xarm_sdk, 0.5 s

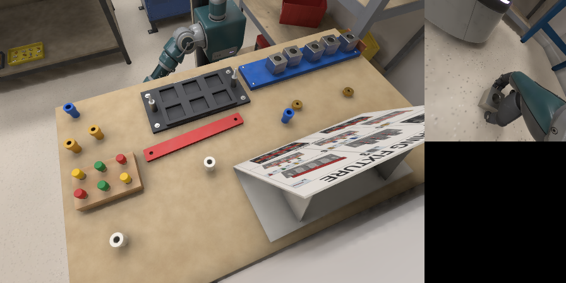R 288 -300 29, 0 0 -100, 11 99 0, 56, tips 15 11 124, 24 82 125, 7 82 125, -9 40 66, -21 39 59. Base. Camera 920 -376 1386, -43 17 -89, 37 93 0
arm.set_servo_cartesian([287.9, -300.3, 28.9, 179.8, -0.1, 173.8])
arm.set_gripper_position(494)
arm.move_thumb(15.3, 11.3, 124.0)
arm.move_index(23.9, 82.1, 125.1)
arm.move_middle(6.6, 82.0, 125.5)
arm.move_ring(-9.5, 39.7, 65.9)
arm.move_little(-21.3, 38.9, 59.5)
base.move(0.0, 0.0, 0.0)

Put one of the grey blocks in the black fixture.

arm.set_servo_cartesian([289.0, -302.1, 27.3, 180.0, 0.0, 173.8])
arm.set_gripper_position(490)
arm.move_thumb(15.4, 11.8, 123.9)
arm.move_index(23.9, 81.7, 125.1)
arm.move_middle(6.6, 81.7, 125.0)
arm.move_ring(-9.5, 39.7, 66.0)
arm.move_little(-20.8, 39.0, 59.1)
base.move(0.1, -0.2, 0.0)
